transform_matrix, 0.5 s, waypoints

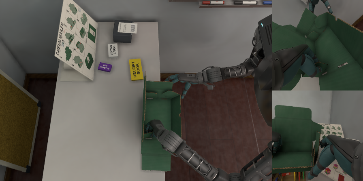R 460 -92 853, 58 39 -72, 81 -40 44, 96, tips 15 -12 123, 21 105 124, 4 106 125, -12 107 121. L 585 127 819, 38 3 -93, -16 99 -3, 0, tips 15 -33 122, 21 -44 123, 4 -43 123, -12 -43 119. Base. Camera 662 544 2147, 0 -44 -90, -100 0 0
right matrix: 0.113 0.808 0.579 0.460 0.831 -0.396 0.390 -0.092 0.545 0.437 -0.716 0.853; gripper: 0.096; thumb: 0.015 -0.012 0.123; index: 0.021 0.105 0.124; middle: 0.004 0.106 0.125; ring: -0.012 0.107 0.121
left matrix: -0.912 -0.165 0.376 0.585 -0.165 0.986 0.032 0.127 -0.376 -0.033 -0.926 0.819; gripper: 0.000; thumb: 0.015 -0.033 0.122; index: 0.021 -0.044 0.123; middle: 0.004 -0.043 0.123; ring: -0.012 -0.043 0.119
base: 0.000 0.000 0.000

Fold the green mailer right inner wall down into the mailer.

right matrix: 0.110 0.809 0.577 0.495 0.830 -0.394 0.395 -0.093 0.547 0.436 -0.715 0.852; thumb: 0.015 -0.012 0.124; index: 0.023 0.106 0.124
left matrix: -0.919 -0.164 0.360 0.583 -0.163 0.986 0.032 0.127 -0.360 -0.030 -0.932 0.805; thumb: 0.020 -0.069 0.103; index: 0.017 -0.022 0.110; middle: 0.005 -0.035 0.118; ring: -0.012 -0.041 0.119
base: 0.001 0.000 0.000
